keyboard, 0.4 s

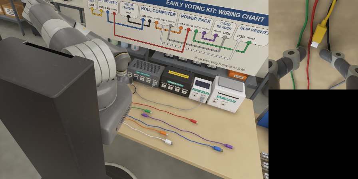R -27 751 777, 5 100 -4, 25 2 97, 23, tips 0 -25 176, 30 123 159, 0 22 177, -30 124 157. Base. Camera 775, 4 66 75, 100 -6 0

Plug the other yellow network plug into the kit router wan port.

> a23 w12 x8 thumb 0 8 -2 index 0 -3 3 middle 0 -12 -3 ring 0 -3 2
